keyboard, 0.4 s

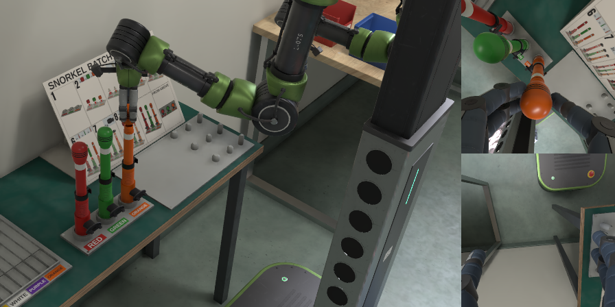R 296 1037 1736, 0 100 0, -60 0 -80, 126, tips 0 -75 146, 12 74 147, -12 74 147. L -148 923 1307, 0 100 -2, -8 2 100, 27, tips 0 22 145, 12 -22 146, -12 -23 147. Base. Camera 1984, 6 62 79, 99 -10 0

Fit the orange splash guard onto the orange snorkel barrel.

L> f5 i1 l1 x15
